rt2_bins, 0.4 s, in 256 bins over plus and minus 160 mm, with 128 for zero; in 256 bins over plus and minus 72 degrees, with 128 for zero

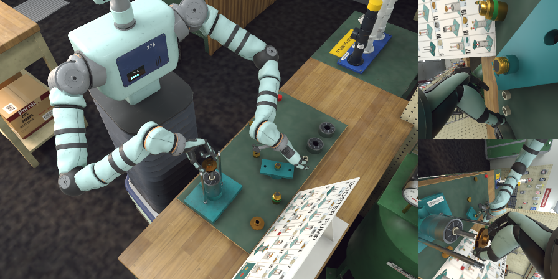R 466 -48 222, 66 9 -74, -14 99 0, 25, tips 14 14 104, 13 65 105, 5 38 52. L 587 270 54, 11 66 -75, -99 17 1, 41, tips 13 -3 105, 13 -76 106, 6 -36 62. Base. Camera 949 -385 1144, -48 35 -80, 64 76 -5

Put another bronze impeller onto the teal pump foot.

0 130 130 121 127 127 126 224 127 128 128 128 128 128 128 128 128 128 128 128 128 128 128 158 128 122 128 128 135 128 128 128 128 128 128 128
